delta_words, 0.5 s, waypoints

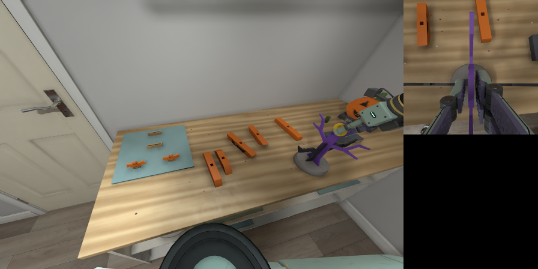R 521 329 373, -6 91 42, 99 0 14, 15. Base. Head 12 43. Camera 550, 0 68 73, 100 0 0

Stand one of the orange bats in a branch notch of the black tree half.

R left 2 up 34 tipaway 0 open 15 B500500500 E501500
